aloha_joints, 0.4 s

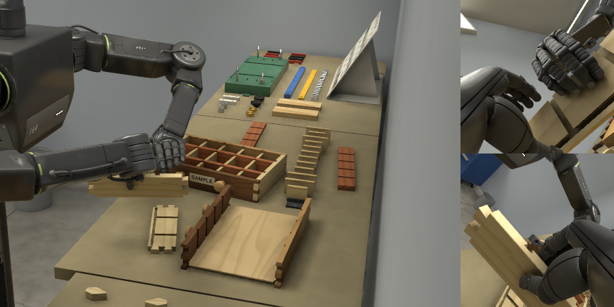R joints 80 63 -88 117 141 -59 -84, 363 -107 146, -7 41 -91, -42 81 40, 5, tips 16 29 104, 17 48 106, 5 46 105, -11 44 101, -23 43 91. L joints 81 39 -117 119 -87 -41 148, 426 -68 151, 39 -83 -41, -6 42 -90, 59, tips 12 -3 105, 17 -75 106, 3 -75 106, -11 -75 102, -23 -71 92. Torso joints 722. Base. Camera 830 -1276 720, -20 90 -38, 97 24 4
[1.417, 0.674, -2.048, 2.073, -1.514, -0.715, 2.583, 0.73, 0.012, -0.003, 0.105, 0.017, -0.075, 0.106, 0.003, -0.075, 0.106, -0.011, -0.075, 0.102, -0.023, -0.071, 0.092, 1.401, 1.104, -1.541, 2.048, 2.467, -1.025, -1.463, 0.06, 0.016, 0.029, 0.104, 0.017, 0.048, 0.106, 0.005, 0.046, 0.105, -0.011, 0.044, 0.101, -0.023, 0.043, 0.091, 0.722, 0.000, 0.000, 0.000]

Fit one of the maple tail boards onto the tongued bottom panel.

[1.465, 0.779, -2.061, 2.166, -1.515, -0.670, 2.590, 0.93, 0.013, 0.004, 0.104, 0.017, -0.083, 0.105, 0.003, -0.083, 0.106, -0.011, -0.083, 0.102, -0.023, -0.082, 0.089, 1.404, 1.102, -1.540, 2.040, 2.465, -1.027, -1.459, 0.00, 0.018, 0.067, 0.080, 0.015, 0.019, 0.090, 0.004, 0.032, 0.098, -0.010, 0.043, 0.100, -0.023, 0.042, 0.091, 0.722, 0.000, 0.000, 0.000]
